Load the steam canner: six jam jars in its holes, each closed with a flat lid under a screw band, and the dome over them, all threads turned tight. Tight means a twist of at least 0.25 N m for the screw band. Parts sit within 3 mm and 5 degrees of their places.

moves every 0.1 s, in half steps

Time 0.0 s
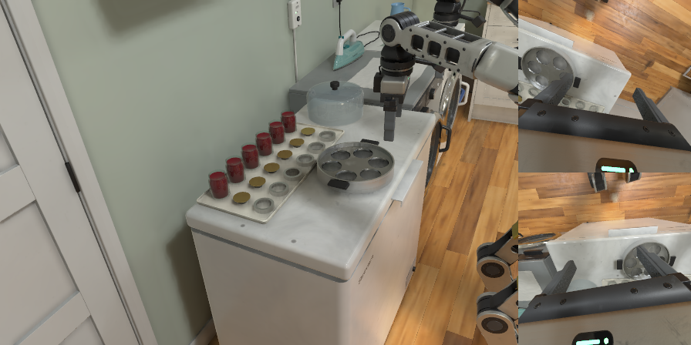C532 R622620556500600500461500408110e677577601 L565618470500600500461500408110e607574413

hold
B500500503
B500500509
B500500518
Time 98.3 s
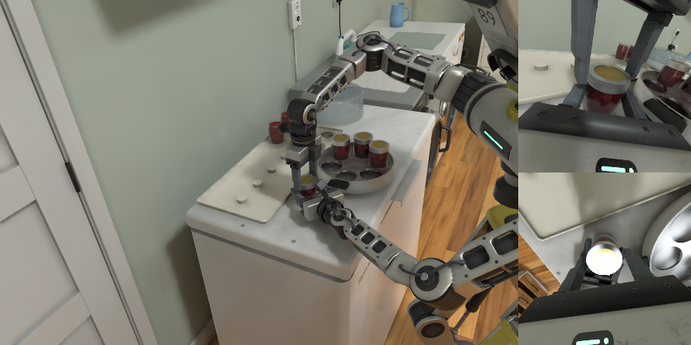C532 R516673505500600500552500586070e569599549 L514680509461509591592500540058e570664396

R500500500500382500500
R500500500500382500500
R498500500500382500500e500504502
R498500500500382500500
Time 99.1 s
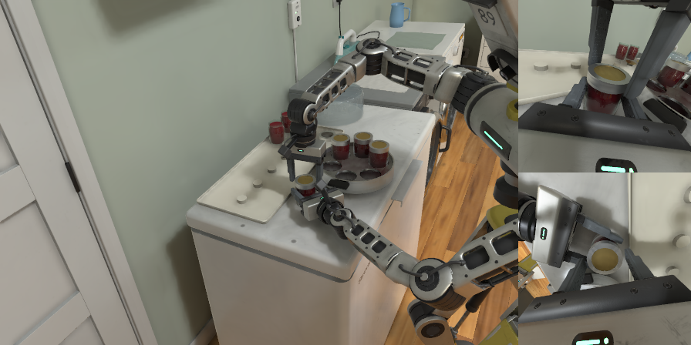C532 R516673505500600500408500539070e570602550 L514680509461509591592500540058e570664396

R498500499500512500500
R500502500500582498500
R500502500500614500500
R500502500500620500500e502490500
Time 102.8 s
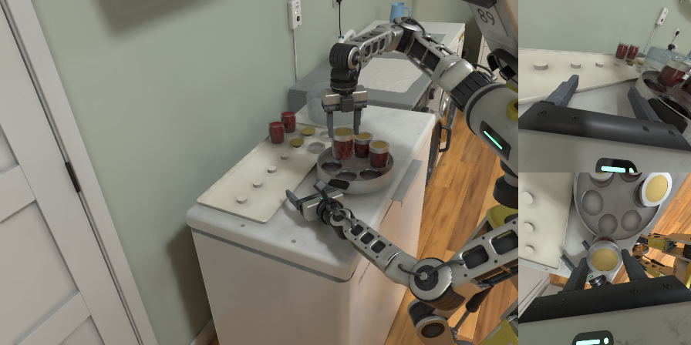C532 R548646516499600500600501510059e596594566 L514680509461509592592500539089e569664396

R613574538501462498500
R590572531501468498500
R567562522500474498500
R538546513
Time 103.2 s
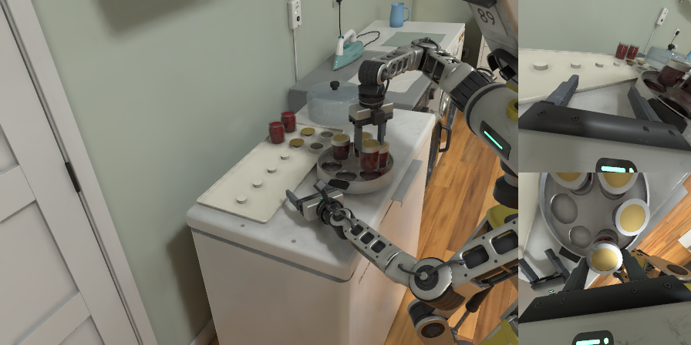C532 R565660522500600499595500531059e614613573 L514680509461509592592500539089e569664396

R514530505500496500500
R502514500
hold
hold
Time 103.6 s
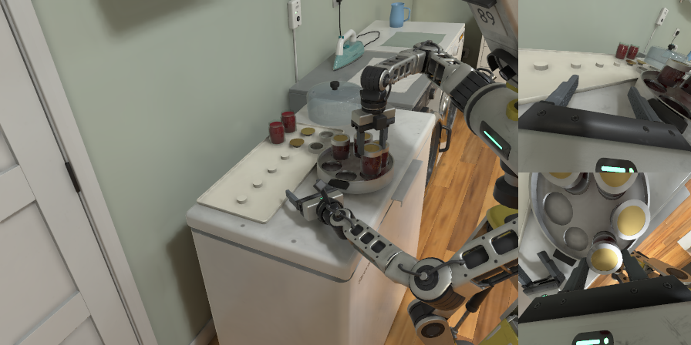C532 R566663522500600500595500532059e617616574 L514680509461509592592500539089e569664396

R500506498
R500516498
R500526500
R500530500
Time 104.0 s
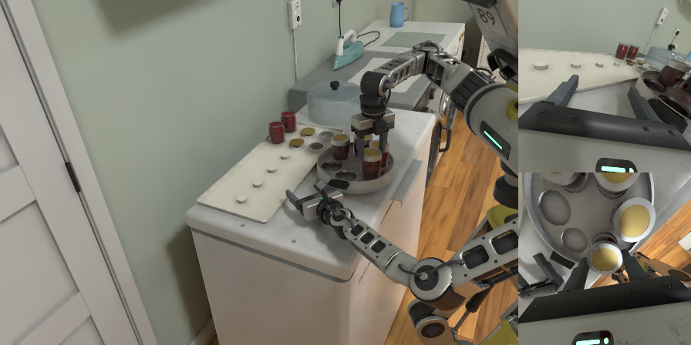C532 R566668522500600500595500532059e617616574 L514680509461509592592500539089e569664396

R500520500
R500508498500500500511
hold
hold
hold
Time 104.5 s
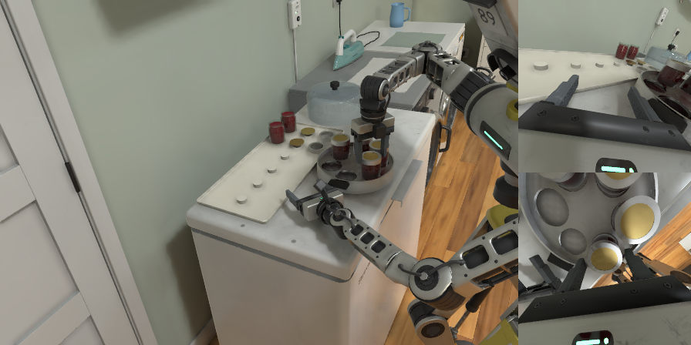C532 R566670522500600500595500532070e617616574 L514680509461509592592500539089e569664396

R500480502
R496462507502498500500
R478458528506492500500
R460464553509486504500
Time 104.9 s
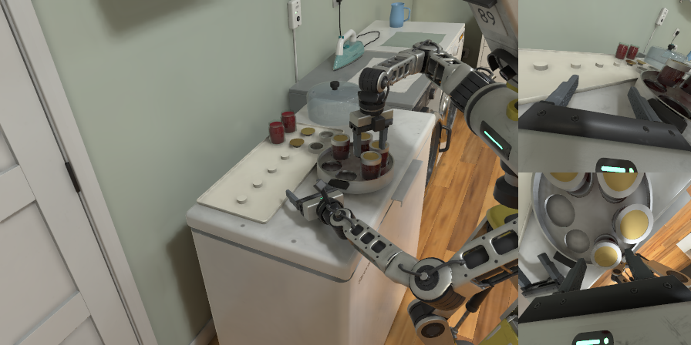C532 R564663525499600502594500534070e616615574 L514680509461509592592500539089e569664396

R442476581512482505500
R427488601514478507500
R420500607514476507500
R418506609515476509500
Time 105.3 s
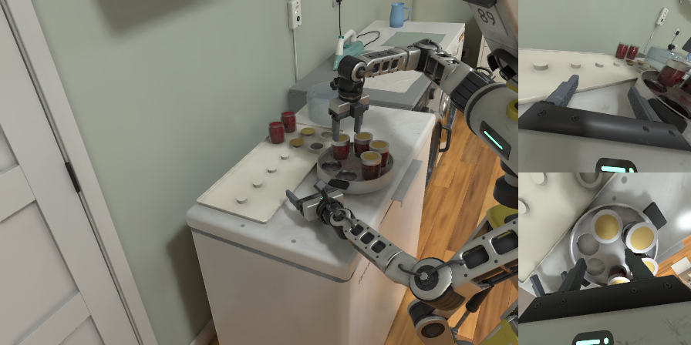C532 R549660545494599510587500549070e615615573 L514680509461509592592500539089e569664396

R418512609515478509500
R418518609515478511500
R418526607515476511500
R419534605514476513500
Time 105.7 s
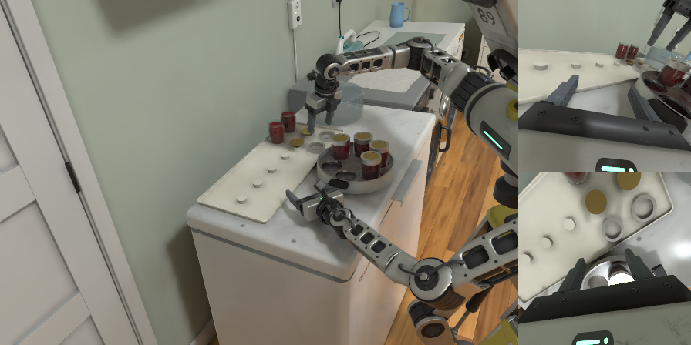C532 R531664569485597518578500563070e610612573 L514680509461509592592500539089e569664396

R422546600514476513500
R428556592514476513500
R447562567511480512500
R469562539509486510500
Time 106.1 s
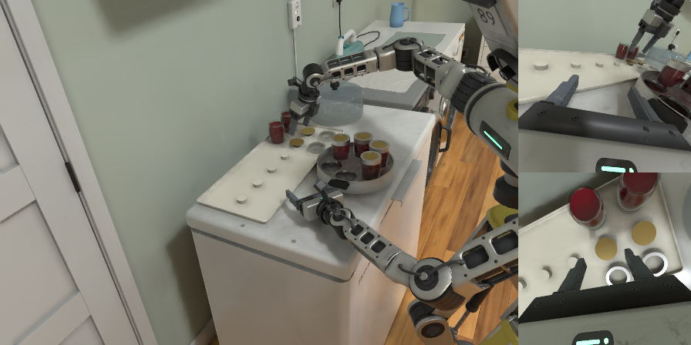C532 R517675588474594523566500575070e602611571 L514680509461509592592500539089e569664396

R485548516
R495532505
R498516500500498502500
hold
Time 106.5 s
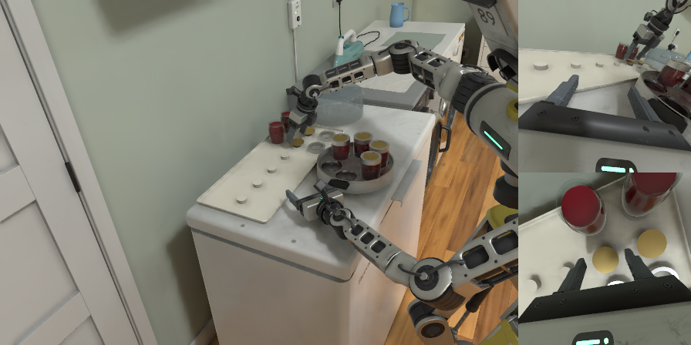C532 R515683590471593524563500578070e600612570 L514680509461509592592500539089e569664396

hold
hold
R500516500
R500528498
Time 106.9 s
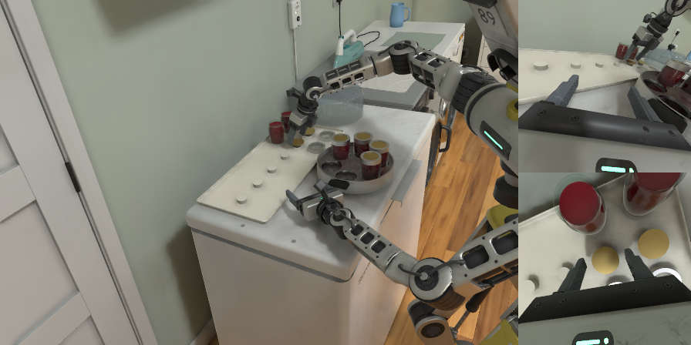C532 R515685590471593524563500578070e600613570 L514680509461509592592500539089e569664396

R500522498
R500508500
hold
hold
R500500500500500500471
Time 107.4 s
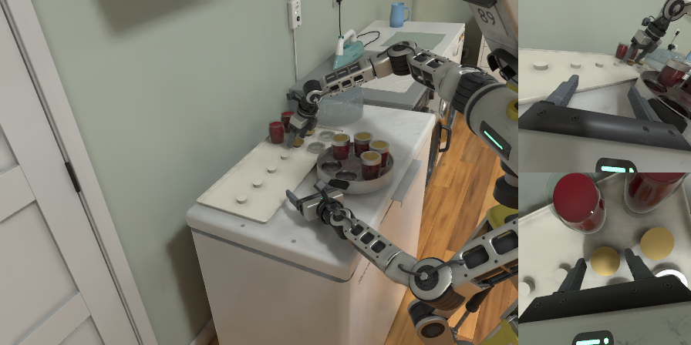C532 R515687590471593524563500578070e599613570 L514680509461509592592500539089e569664396

hold
hold
hold
R500498500
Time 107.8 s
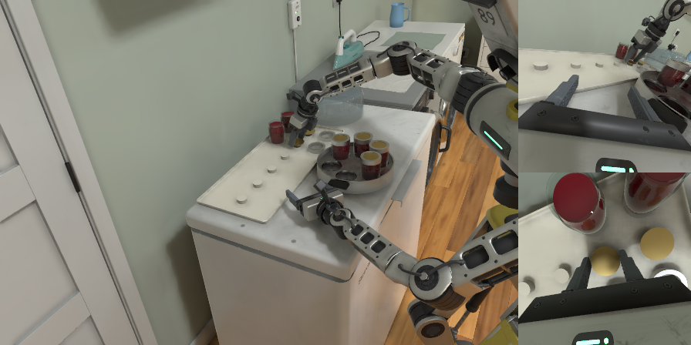C532 R515687590471593524563500578051e599613570 L514680509461509592592500539089e569664396

R500486500
R496468501
R491446504
R486432510
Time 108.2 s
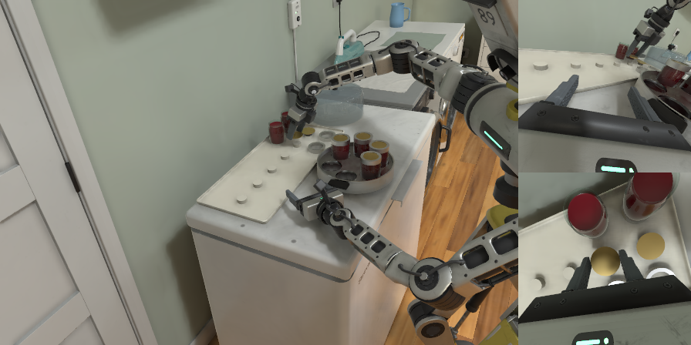C532 R513678590470593523563500578051e600612570 L514680509461509592592500539089e569664396

R486438510
R489452507
R495464503
R498474500
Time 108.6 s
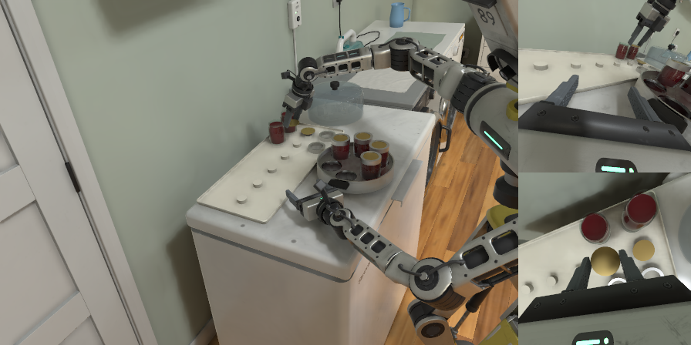C532 R511668592470593523563500578051e599610570 L514680509461509592592500539089e569664396

R500486500
R500496500
hold
hold
R473504517
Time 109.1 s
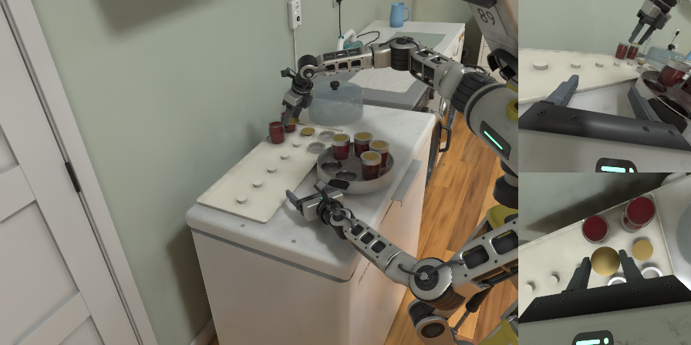C532 R511667592471593524563500578051e599610570 L514680509461509592592500539089e569664396

R446506532e431484472
R435508537e416492461
R441504537
R465510523
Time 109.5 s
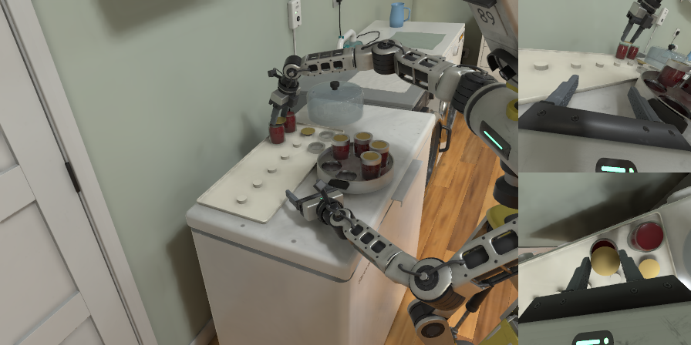C532 R499668599471593523563500578051e583609562 L514680509461509592592500539089e569664396

R487510507
R498508500
R500506500500500500519
hold
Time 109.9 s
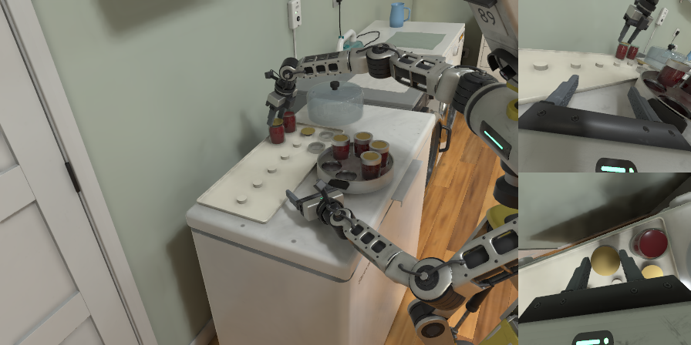C532 R498670600471593523563500578066e580610561 L514680509461509592592500539089e569664396

hold
hold
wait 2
R505526497
R509548494
